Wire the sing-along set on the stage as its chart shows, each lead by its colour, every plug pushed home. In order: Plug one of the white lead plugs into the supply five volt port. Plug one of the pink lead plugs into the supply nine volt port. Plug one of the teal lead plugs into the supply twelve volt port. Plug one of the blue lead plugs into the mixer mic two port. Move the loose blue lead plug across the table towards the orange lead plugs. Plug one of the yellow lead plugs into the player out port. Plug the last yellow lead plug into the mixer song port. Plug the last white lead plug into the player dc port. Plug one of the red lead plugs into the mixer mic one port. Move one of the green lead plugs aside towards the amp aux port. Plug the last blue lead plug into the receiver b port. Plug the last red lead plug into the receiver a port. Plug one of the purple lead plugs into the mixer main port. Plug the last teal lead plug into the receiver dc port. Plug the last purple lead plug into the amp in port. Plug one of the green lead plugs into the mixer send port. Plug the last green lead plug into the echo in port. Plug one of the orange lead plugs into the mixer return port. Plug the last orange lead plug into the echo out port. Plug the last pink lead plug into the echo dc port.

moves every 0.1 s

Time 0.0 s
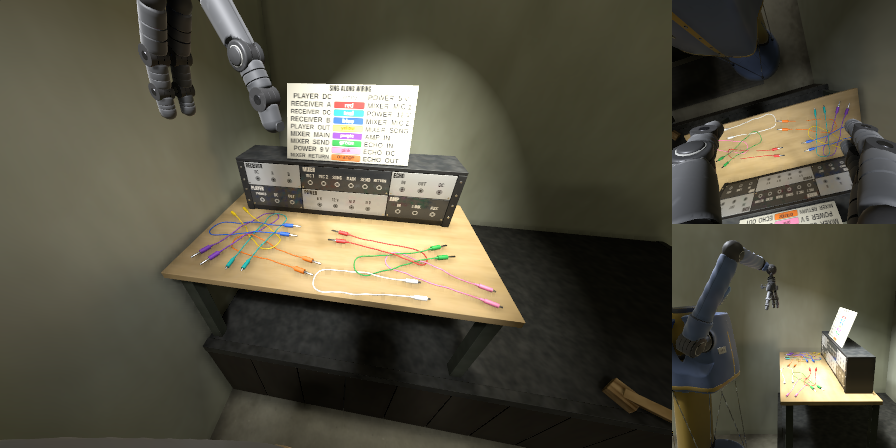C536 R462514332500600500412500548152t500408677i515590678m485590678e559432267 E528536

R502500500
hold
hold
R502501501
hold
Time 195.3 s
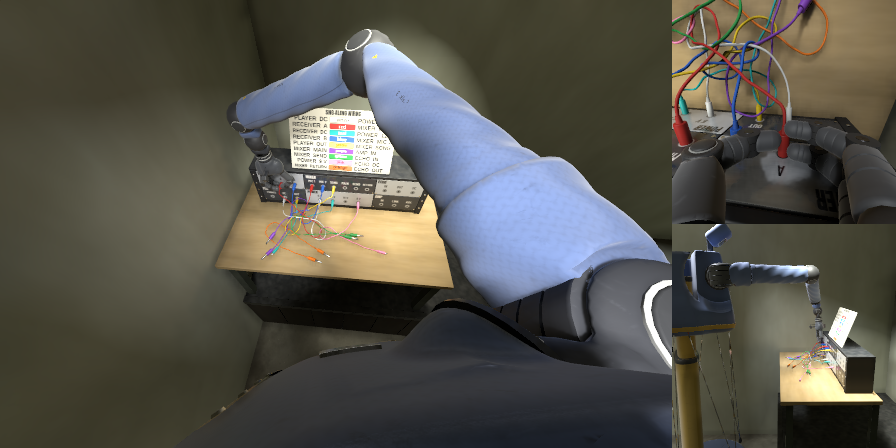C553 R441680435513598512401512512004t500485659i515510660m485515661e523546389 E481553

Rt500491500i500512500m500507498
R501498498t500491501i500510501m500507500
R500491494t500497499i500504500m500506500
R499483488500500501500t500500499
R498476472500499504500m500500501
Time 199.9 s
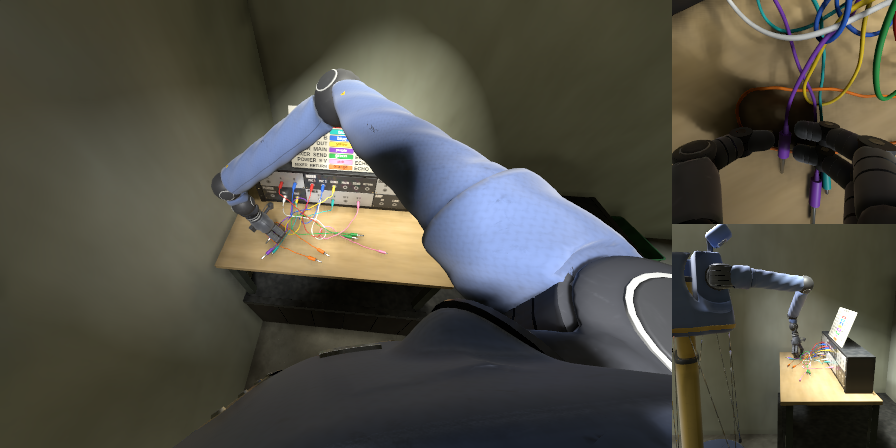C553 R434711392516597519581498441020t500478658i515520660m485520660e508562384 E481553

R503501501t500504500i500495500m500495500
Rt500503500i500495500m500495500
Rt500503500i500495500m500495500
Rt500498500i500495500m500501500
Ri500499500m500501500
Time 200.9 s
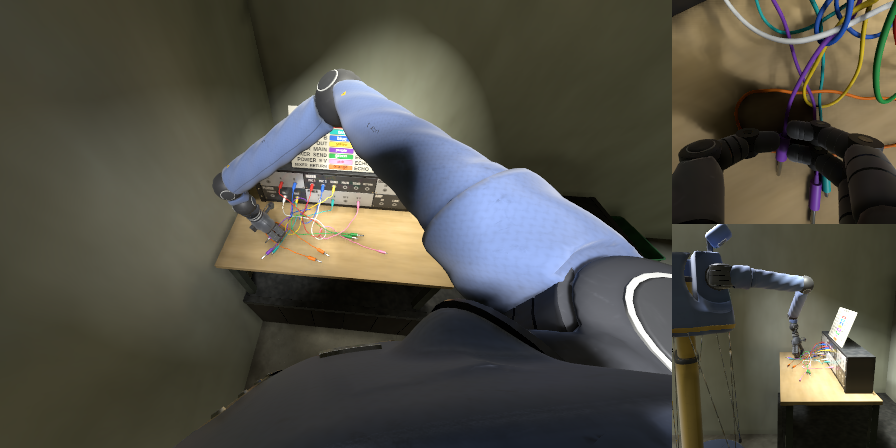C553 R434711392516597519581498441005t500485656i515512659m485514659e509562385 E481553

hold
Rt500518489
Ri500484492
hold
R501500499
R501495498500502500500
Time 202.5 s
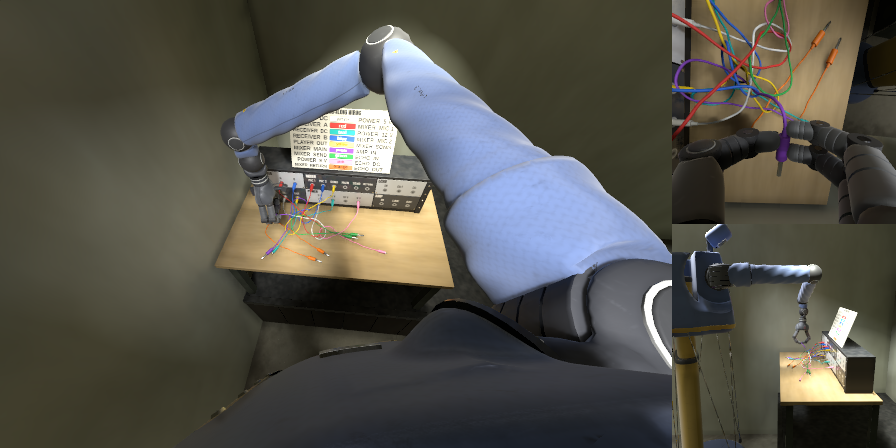C553 R443680392511599491497492400005t500485657i515511659m485514660e533545392 E481553

R535481505497542507500
R536487504498539507500e566520506
R536492503498535506500
R536493503499534506500
R541494503501538506500
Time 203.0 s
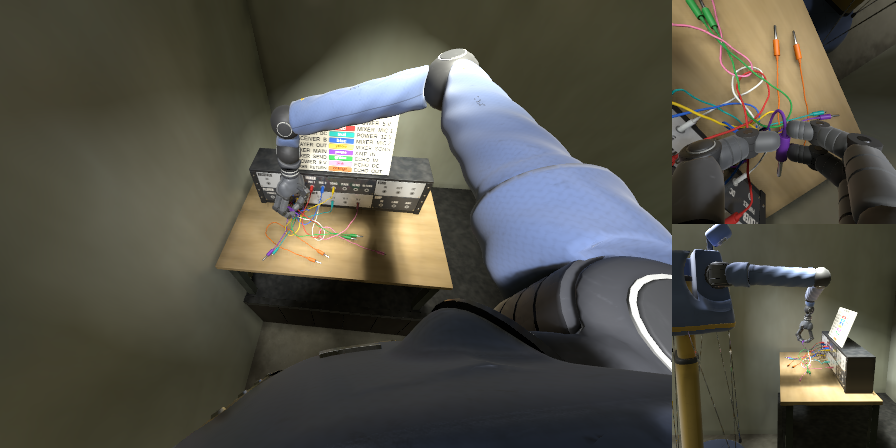C553 R461674394490599489430485430005t500485657i515511659m485514660e572555393 E481553

R545493504502538506500
R550495505502536505500e562507488
R550498504502531504500e553506486
R549501505502525503500e547505485
R548502507502521503500e543502484
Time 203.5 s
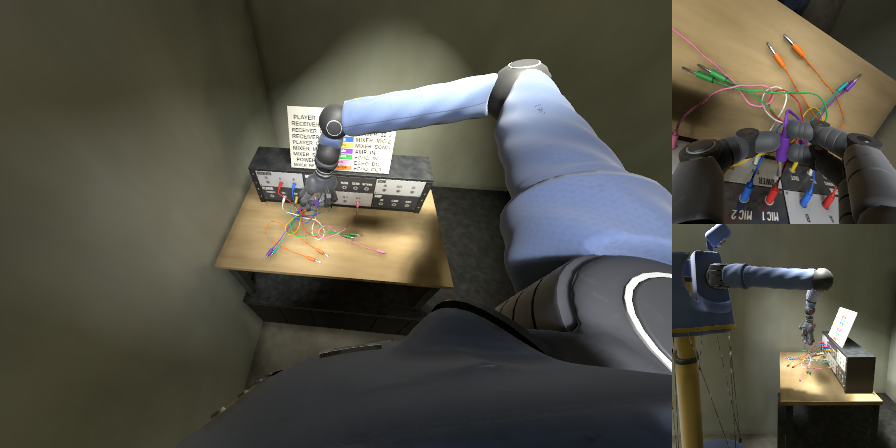C553 R485670398479598503404480478005t500485657i515511659m485514660e607558385 E481553

R549507507502517502500
R547507510501514501500
R543510517501512501500
R536514523501510501500
R526516527501507500500e509505495
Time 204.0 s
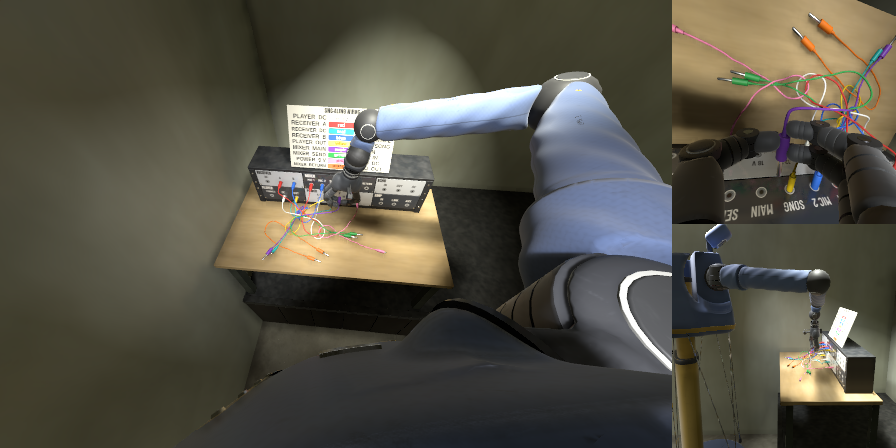C553 R507675407478597510402478501005t500485657i515511659m485514660e628560375 E481553

R516515526501503500500e497503501
R509513523e492502504
R506511517e493503504
R504507512
R503504507
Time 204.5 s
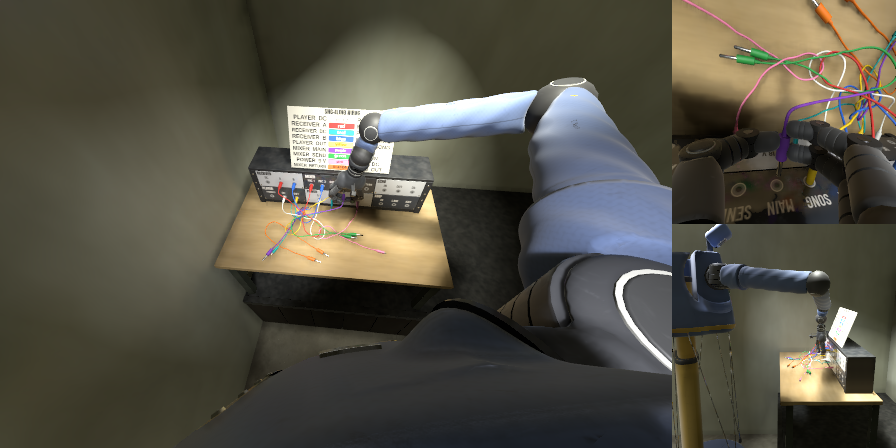C553 R510681416479597511402478502005t500485657i515511659m485514660e629563374 E481553

hold
hold
hold
hold
R501500502497501500500
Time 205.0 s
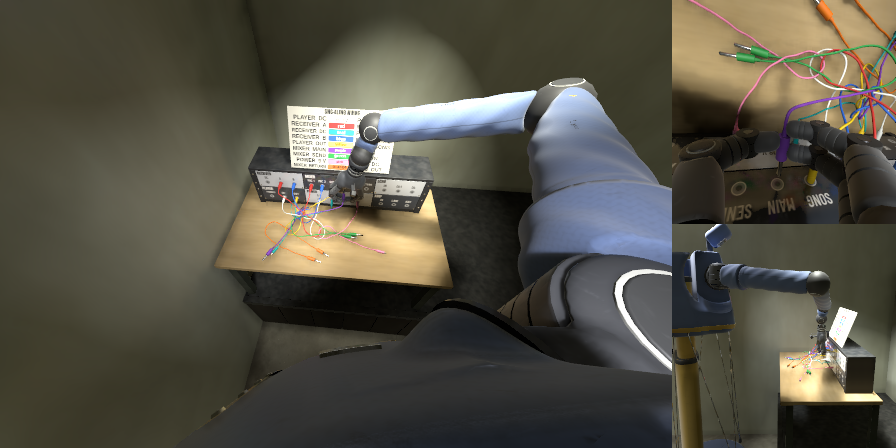C553 R510681417479597511402478502005t500485657i515511659m485514660e628563375 E481553

R502500505495501500500
R501499507496500500500
R501500506
R502500506
R503500506
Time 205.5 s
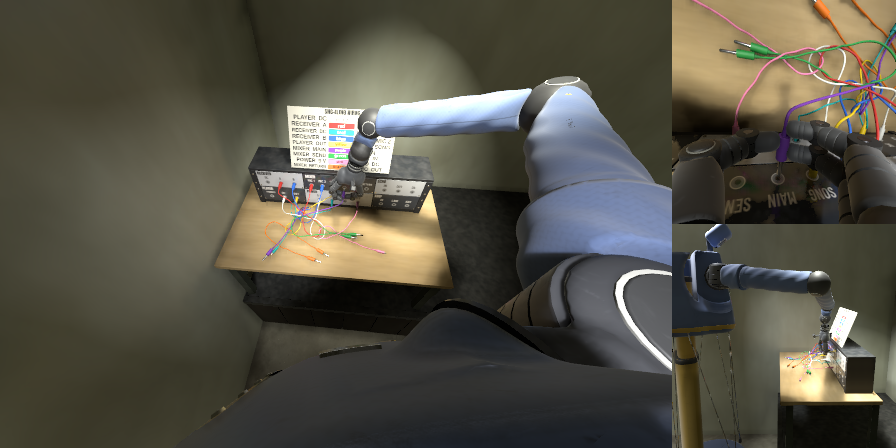C553 R510681420479598506402479504005t500485657i515511659m485514660e626563376 E481553

R503500507
R503501508
R503501509
R502501508
R502501505
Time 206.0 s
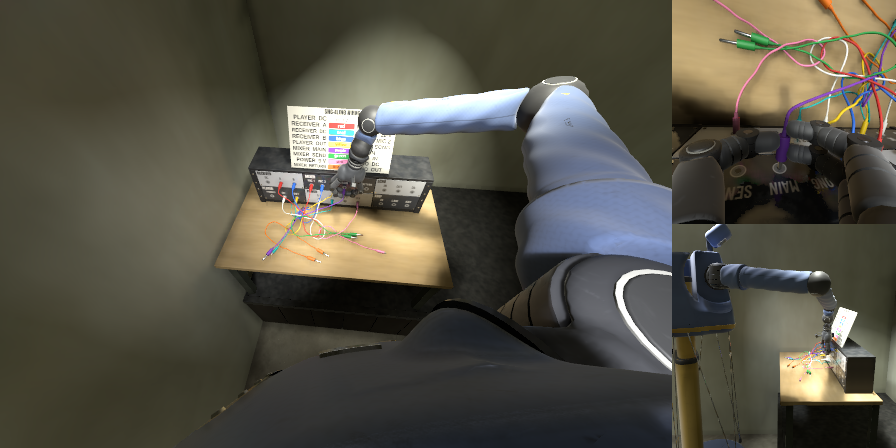C553 R511681424479598506402479504005t500485657i515511660m485514659e625563376 E481553

hold
R502501501
hold
R502501501
R502501505
R502501509
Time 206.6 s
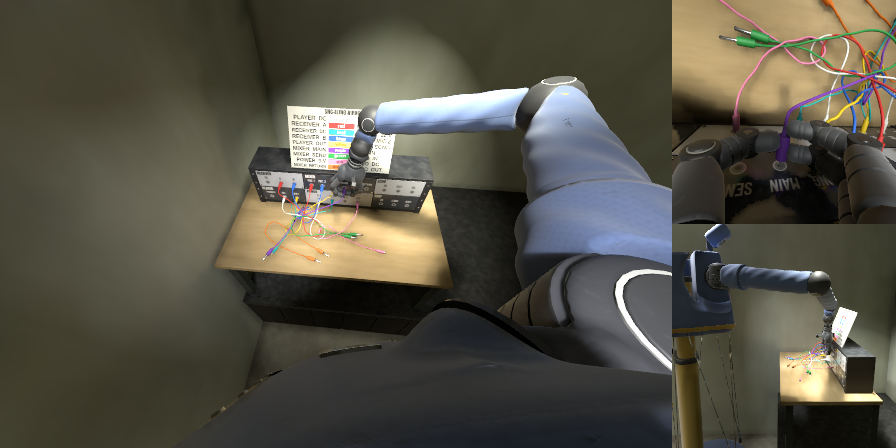C553 R511681426479598506402479504005t500485657i515511660m485514659e625563377 E481553

R502501511
R502501513
R502501511e491496505
R502500510
hold
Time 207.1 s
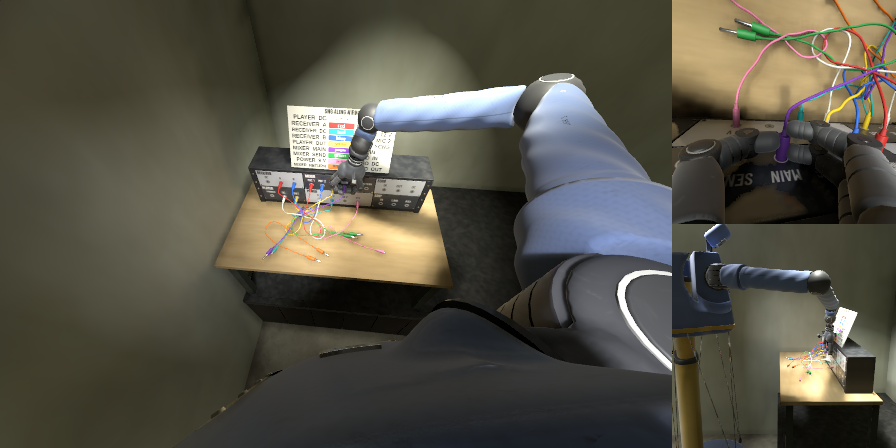C553 R511680429479598506402479503005t500485657i515511660m485514659e623562378 E481553

hold
R502501504m500482491
R502501499t500513493i500490494m500488494
R501501499t500502498i500501498m500499498
Rt500494501i500509500m500506500
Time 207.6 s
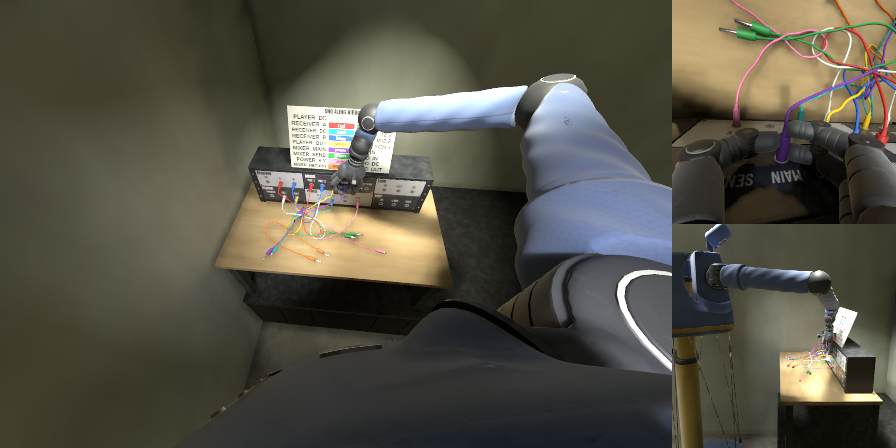C553 R511681428479598507402479504008t500484657i515513659m485515659e624562377 E481553

Rt500493502i500510501m500507501
R501499499t500493502m500507501
R502491495500500500500i500503500m500503500
R503483488500500499500t500499500m500501500
R501477473500500493500
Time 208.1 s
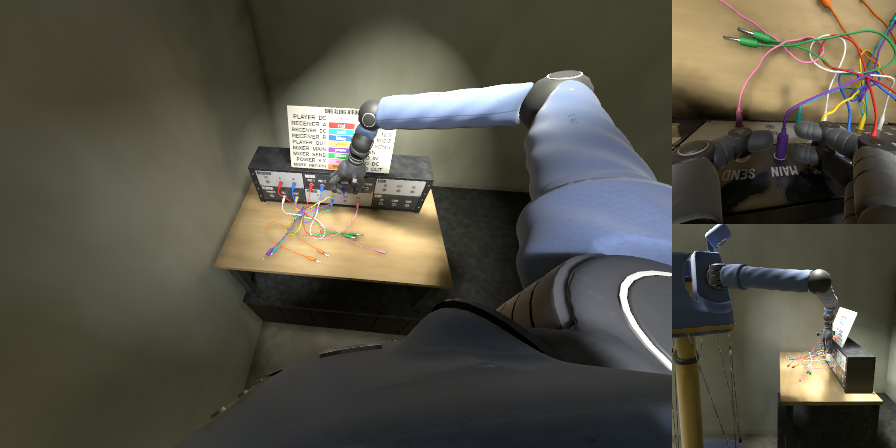C553 R512676425481598507402480504022t500477658i515521660m485522660e625560376 E481553

R495476459499499488500t500501500
R482482452500490486500e454478523
R471491453500479487500
R463498461501467491500e436471525
R460504471500458495500e440475521
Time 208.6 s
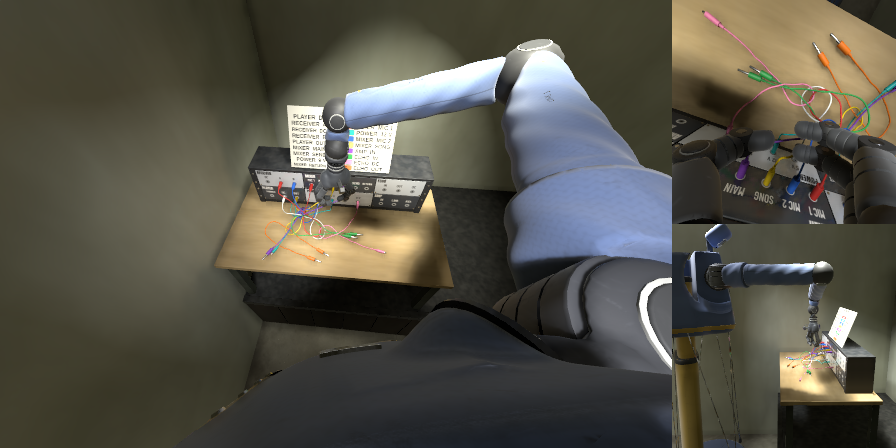C553 R499670403498600506405500468021t500477658i515521660m485522660e607550385 E481553

R459506476499454498500e447488516
R459508476499454499500e451499514
R459506477499454500500e449499512
R457504478499454500500e446496511
R457509476499453500500e443499509
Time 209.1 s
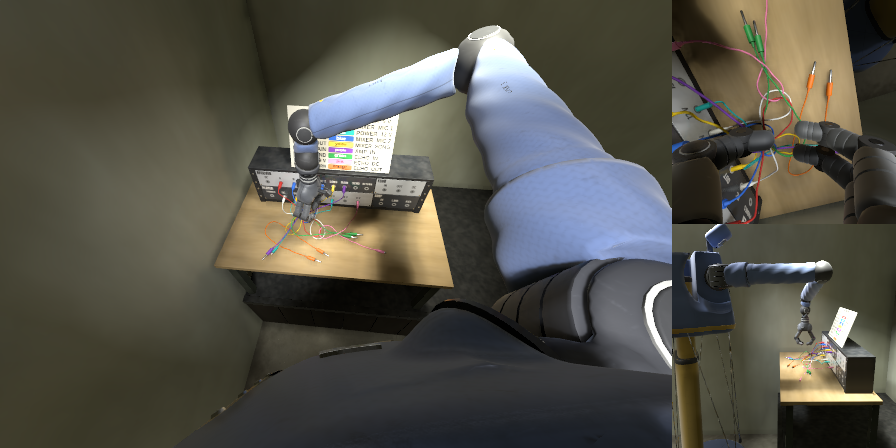C553 R478673392497600502454500411021t500477658i515521660m485522660e583546392 E481553

R457505478500454500500e445499507
R457506477500453500500e446503506
R458507477500454501500
R459510478500454501500
R460518477500455500500
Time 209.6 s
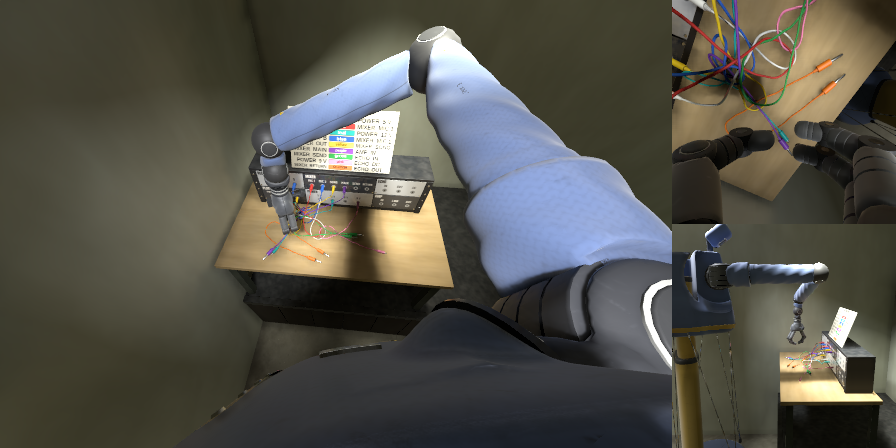C553 R453678380497600498544500410021t500477658i515521660m485522660e559546394 E481553

R462526478501458500500e438508497
R466533480501461500500e440511495
R475532485501469501500
R483527489500478501500
R491519493500487501500
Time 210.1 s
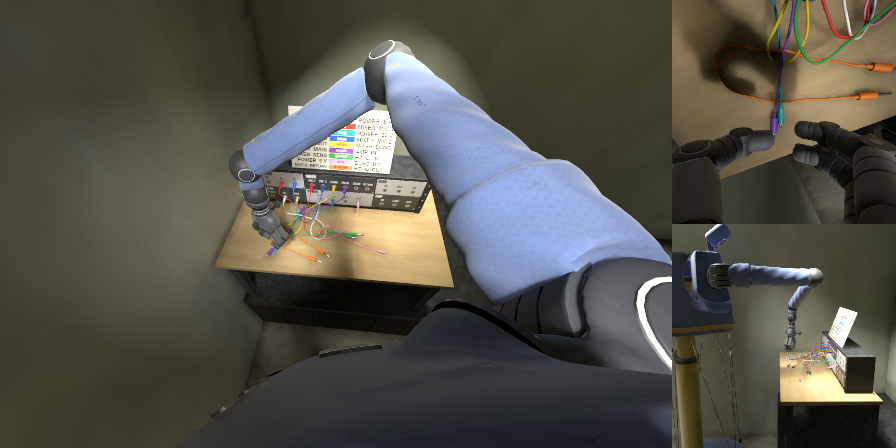C553 R440692372499600498585499447021t500477658i515521660m485522660e536552392 E481553

R496511496500494501500
R499504498501497501500
hold
R501500500500500500500
hold
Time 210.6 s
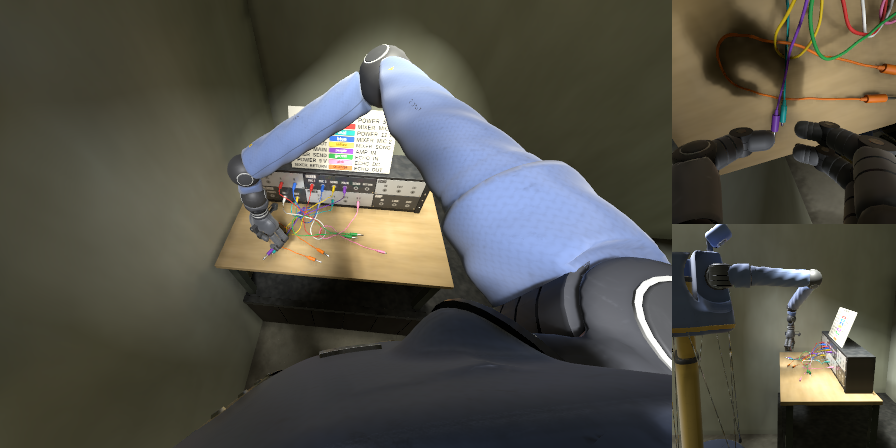C553 R437694371499600498588500452021t500477658i515521660m485522660e533553392 E481553

hold
R504508501501503503500
R506516502502507506500
R509528505503511509500
R509535506504513510500e519531501
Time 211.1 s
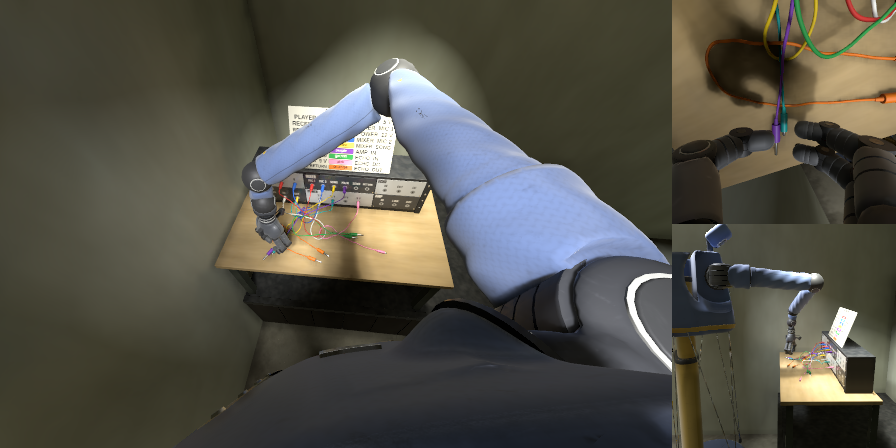C553 R439701372492600501583507445021t500477658i515521660m485522660e540559393 E481553

R507535505503510508500
R504528502502505504500
R501518500
R501511499501500501500
R506505496
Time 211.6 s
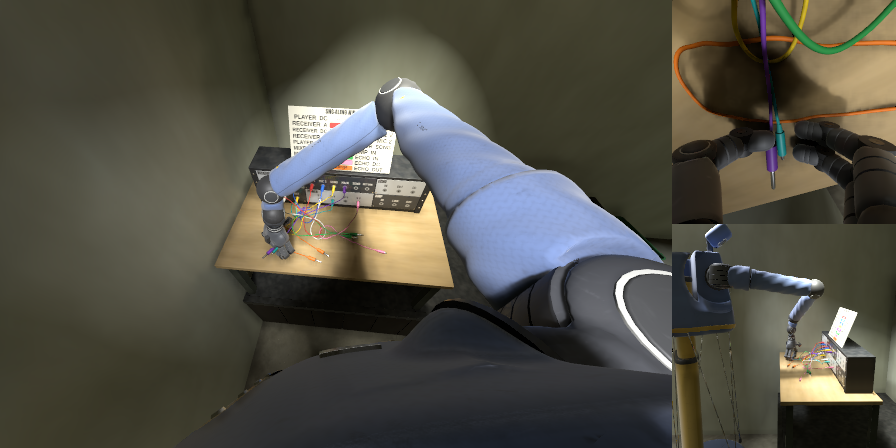C553 R440713374485599505577515438021t500478658i515521660m485522660e545569392 E481553

R511503492
R509504493
Rt500499501i500500501
Rt500500501
hold
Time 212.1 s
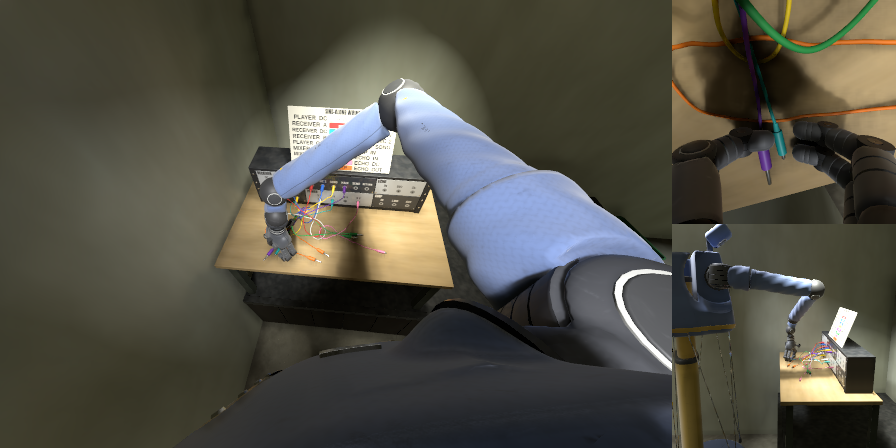C553 R442714372485599505577515438020t500477658i515519659m485521660e546570393 E481553

Ri500503503
hold
R502503499500498500500t500504500i500498502m500496500
R501503499498484497500t500505500i500497501m500495500
R501504500496472494500t500505500i500496501m500495500
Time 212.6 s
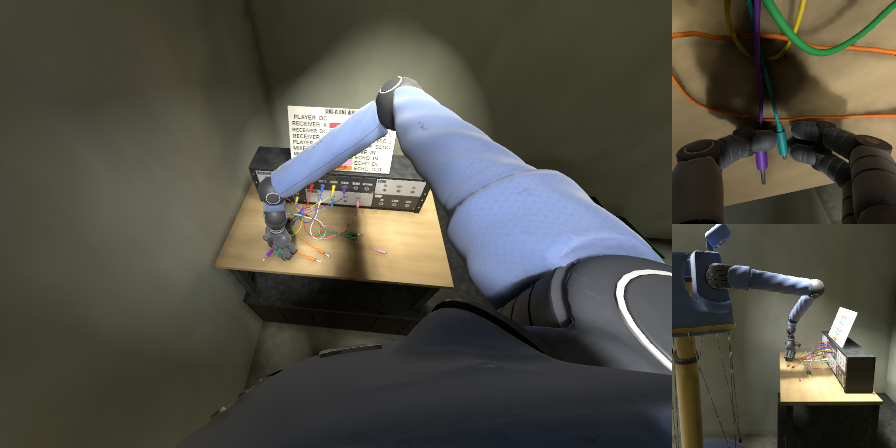C553 R442714372486599503582513445015t500481659i515517659m485518660e545568393 E481553

R500503501497478495500t500504500i500496501m500495500
Rt500498500m500495500
R502502500499498500500i500497501m500495500
Ri500496501m500501500
R502502499500499500500
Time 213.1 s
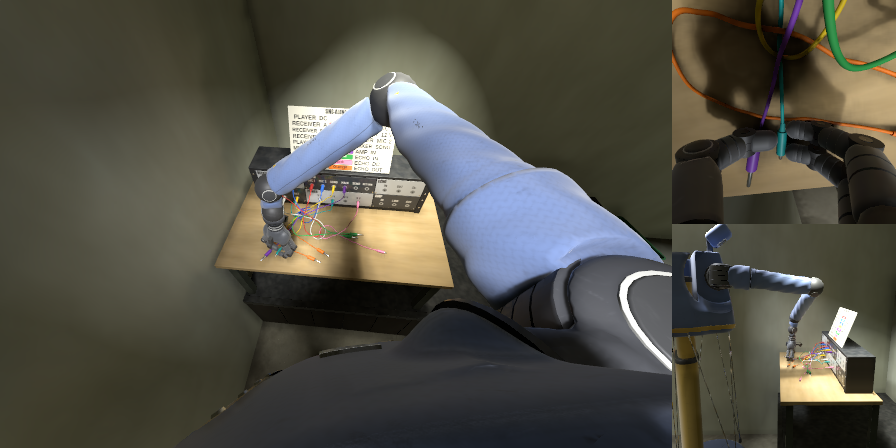C553 R443714372491600498592508462009t500481658i515511659m485513660e541566392 E481553

Ri500497501
Ri500497501
Ri500496501
Rt500502500i500501501
Rt500510496i500496498m500493497
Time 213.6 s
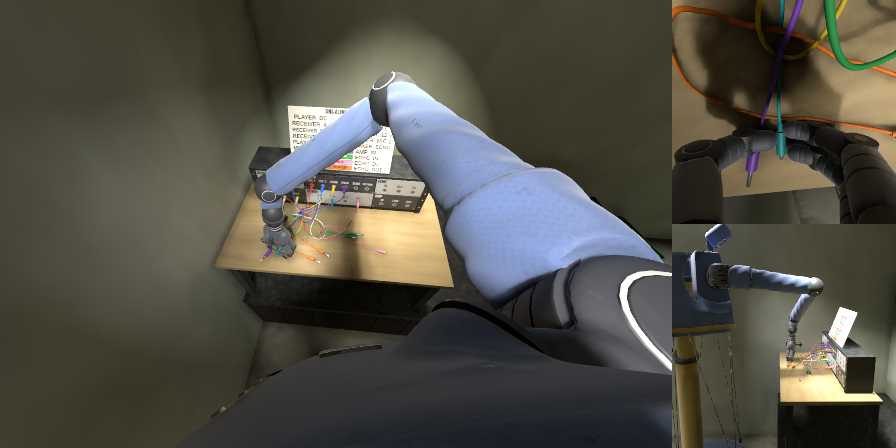C553 R443714372491600498592508462008t500481658i515508659m485515660e541566392 E481553

Rt500517491i500490494m500487493
Rt500521487i500485491m500484491
Rm500485492
Rt500519489i500484491
R502501499i500483490m500484491
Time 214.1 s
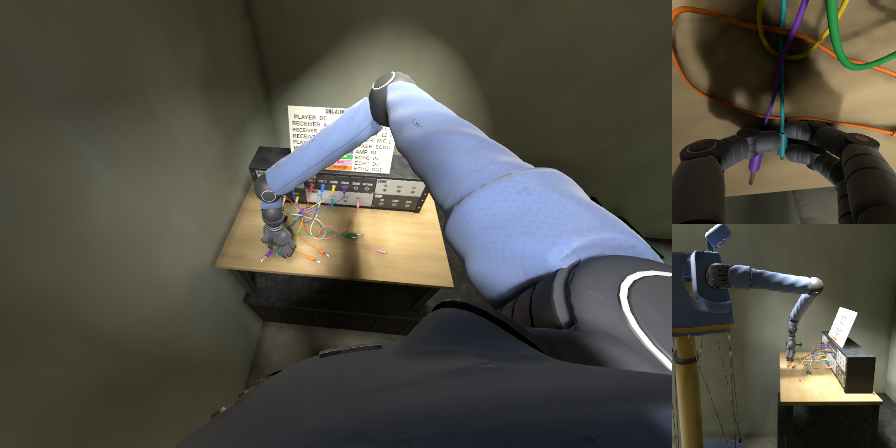C553 R442714372491600498592508462002t500486657i515509660m485512659e540566392 E481553

R502495500t500519488e490495499
R502485502500501500500
R501470506500503500500
R500460509500507500500
R498456514500519500500
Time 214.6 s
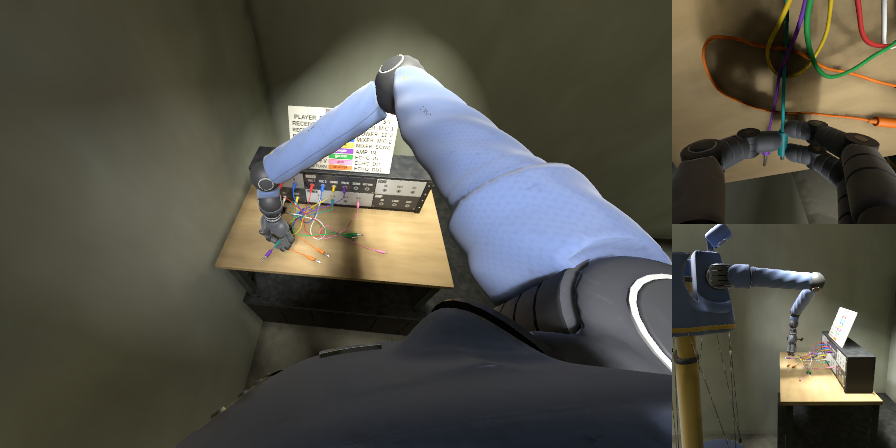C553 R442700375491600499589508455002t500486657i515509660m485512659e543558393 E481553

R496458517500532500500
R494467517500540500500
R493476517501543500500e489496499
R493481518501545500500e483500498
R492482518501545500500e481501498
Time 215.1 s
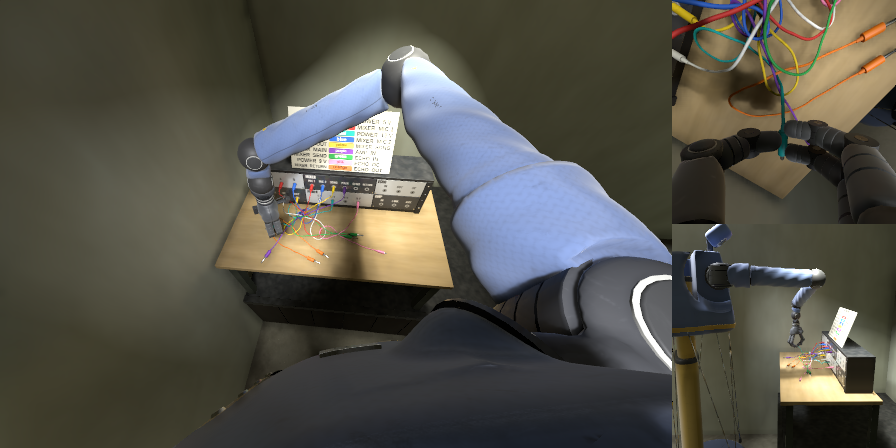C553 R439687384492600506541509409002t500486658i515509660m485512659e545554393 E481553

R492484518501546500500
R492487517501546499500
R490486520501545499500e470503495
R490490519500545499500e463494495
R489491521501545499500e459486493
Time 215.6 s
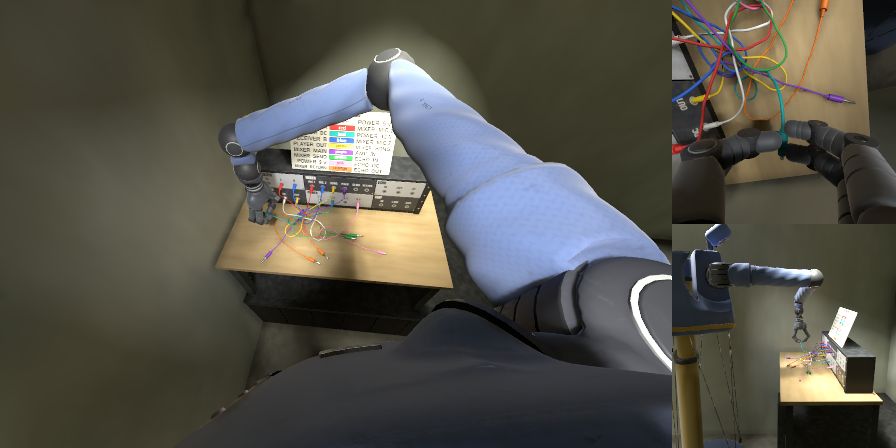C553 R433679395501599510453509412002t500486658i515509660m485512659e537554392 E481553

R489493521501545499500
R488490523501545499500
R489495523500546499500e450471487
R488496528500545499500e447463485
R488494535501543499500e450481484
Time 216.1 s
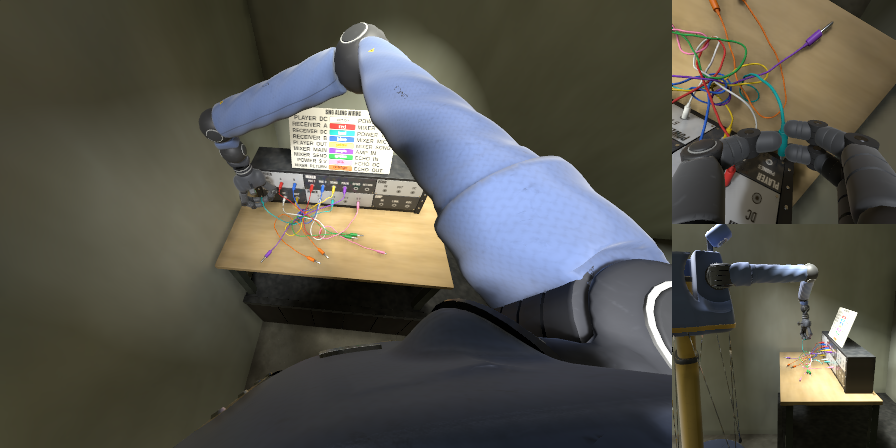C553 R427675407509599507406511467002t500486658i515509660m485512659e520544388 E481553

R494505538500536499500e462509488
R496508543500526500500e466517490
R500512537500517500500
R501510529501510500500
R501507517501504501500
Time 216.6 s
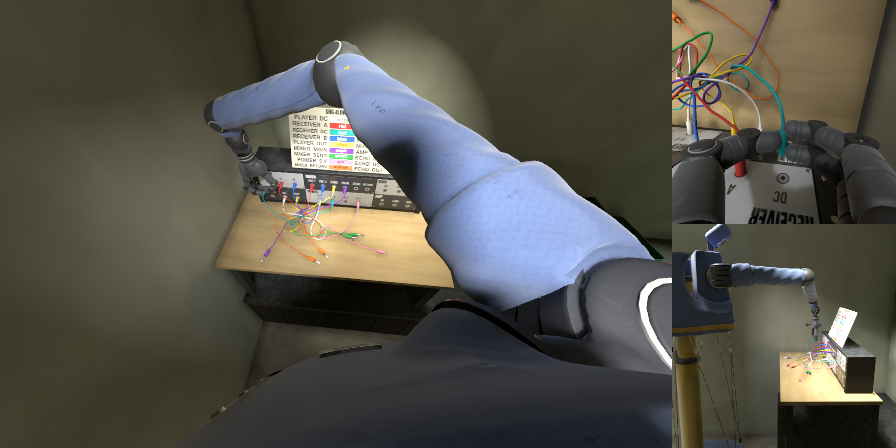C553 R425679426513599501401512512002t500486658i515509660m485512659e508550384 E481553

R502504510501502501500
R503502505
R502502501501500500500
hold
hold
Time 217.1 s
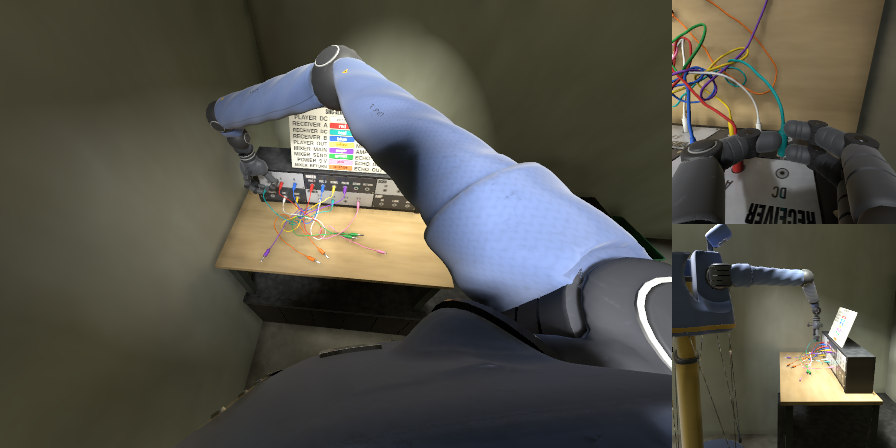C553 R424680430512599501402512513002t500486658i515509660m485512659e508551384 E481553

R502500503503498499500
R502500507505496499500
R502500508504497500500
R502500507
R502500506501500500500
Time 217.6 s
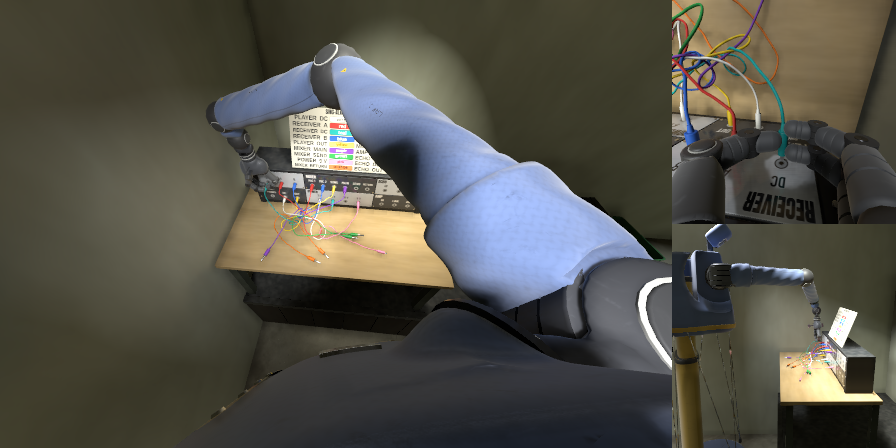C553 R425680434513599507401512510002t500486658i515509660m485512659e507551384 E481553

R502500505
R502500505
R503500506
R502499508
R502499509
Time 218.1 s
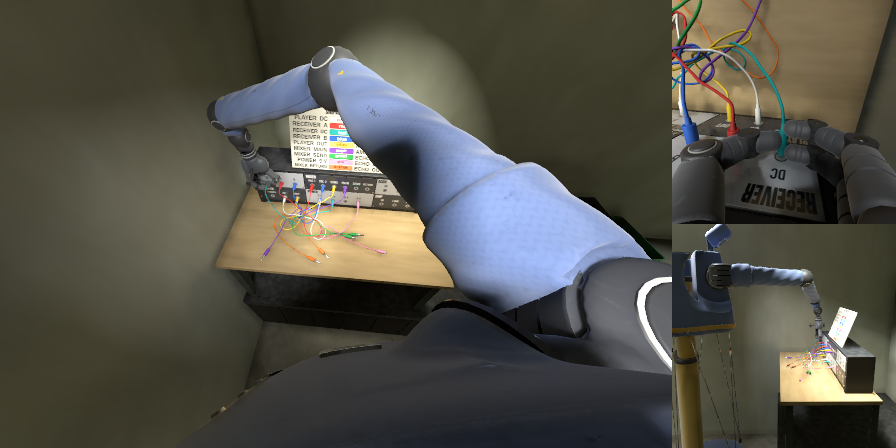C553 R425680437513599507401512510002t500486658i515509660m485511659e506551384 E481553

R503499510
R503499511t500520487i500481489m500484491
R503499509
hold
hold
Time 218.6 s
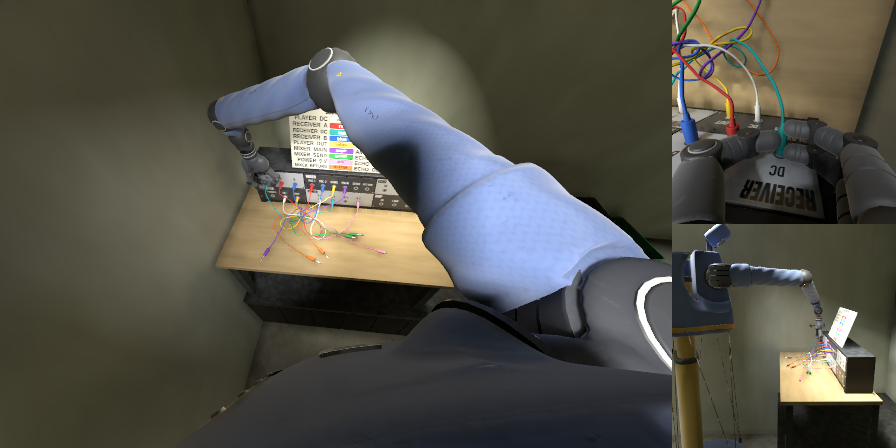C553 R425680438513599507401512509002t500485658i515509661m485511660e505552384 E481553

R502500503500501500500t500519487i500484489m500486491
R502500499500500500500t500509494i500495494m500495496
R502500498t500497500i500508498m500506500
Rt500492501i500512499m500510500
Rt500491501i500512500m500511501
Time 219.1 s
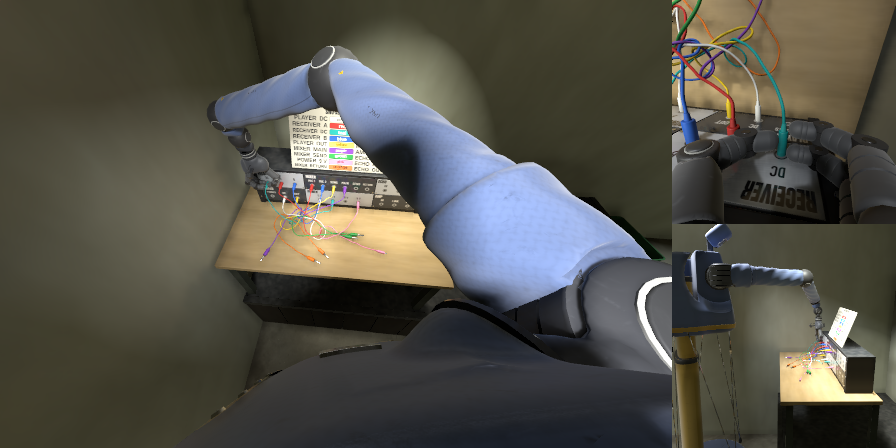C553 R425680437513599508401512508009t500482658i515515659m485514659e506551383 E481553

R501498499i500507501m500510502
R500491495t500498500m500508502
R499483488500500501500e493489497
R499477472500500504500t500501500m500501500e511481504
R500475457500498507500m500497500e527480509
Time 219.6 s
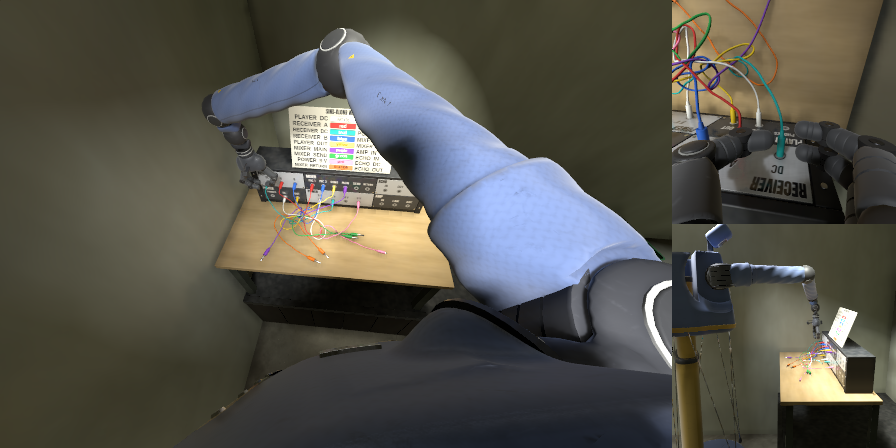C553 R424673429509599508401509508024t500477659i515521660m485525661e511545385 E481553

R503482449499487508500m500496499e530482509
R504491448499474507500
R504500458498462504500
R504507469498455501500e501490499
R504510475498452500500e494488497
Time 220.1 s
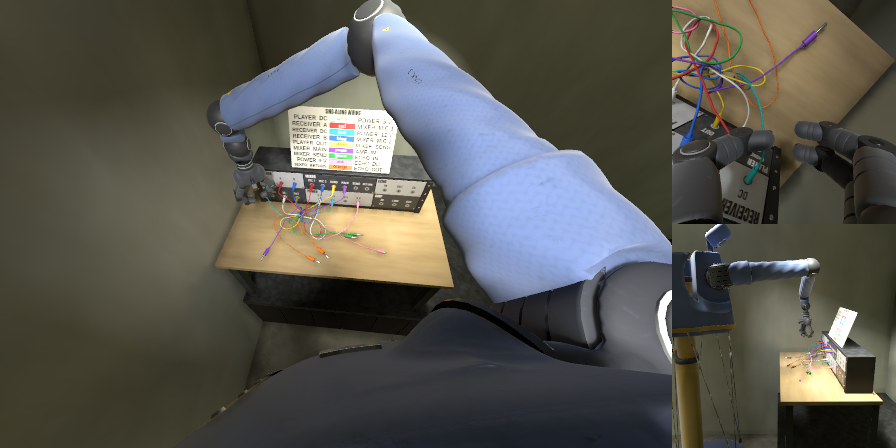C553 R424670408497600508413501451021t500477659i515521660m485521660e526535389 E481553

R504509476498452500500e491487496
R506508475499453500500
R506508475499452500500
R506508475499451499500e483490494
R505508476499452499500e478488492
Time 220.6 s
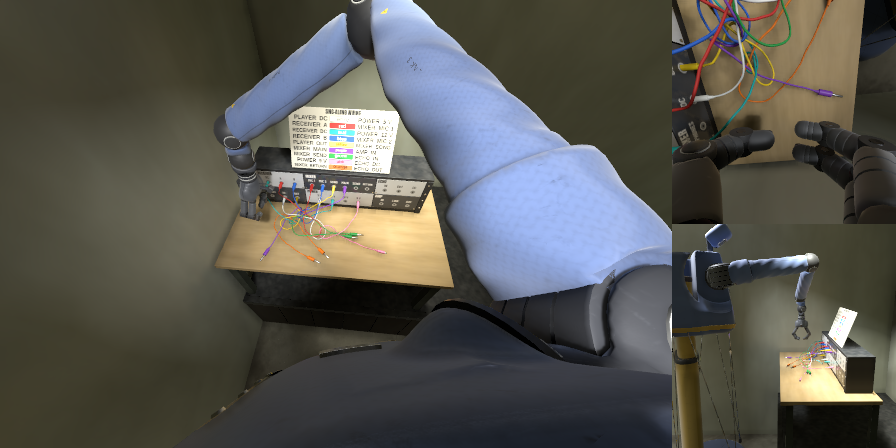C553 R426675395494600501483500401021t500477659i515521660m485521660e525528388 E481553

R504508476500453500500e477487491
R504509475500452500500e475487490
R505511474500452500500e472489489
R505514473500453499500e470495489
R506523469500454499500e479518497
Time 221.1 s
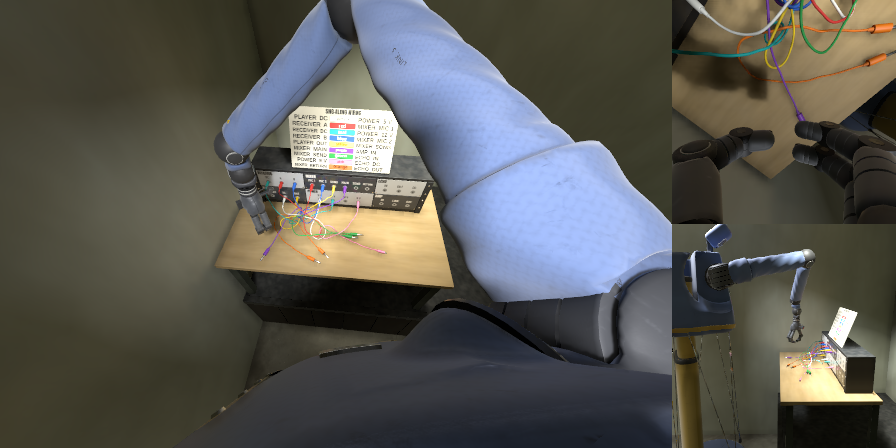C553 R428681381496600497565500424021t500477659i515521660m485521660e517520384 E481553

R505529467500457500500e490541505
R505531471500466500500e493546506
R504526477500475500500e492537503
R503517484501484500500e492528501
R503510490501491500500e493520500
